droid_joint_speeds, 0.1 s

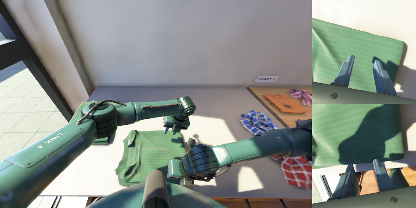R joints 68 40 -105 135 -133 72 102, 276 -75 892, 14 21 -97, 0 -98 -21, 36. L joints 72 -10 -94 58 65 -89 -109, 480 -72 890, 13 21 -97, 1 -98 -21, 36. Torso joints 467. Base. Head 0 41. Camera 113 1 1403, 75 0 -66, 0 -100 0

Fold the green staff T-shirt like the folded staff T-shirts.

[-0.01, -0.02, 0.00, -0.01, -0.02, 0.02, 0.02, 0.68, 0.01, 0.05, 0.00, 0.10, 0.00, -0.01, 0.04, 0.67, 0.000, 0.032, -0.098, 0.00, 0.00, 0.00]
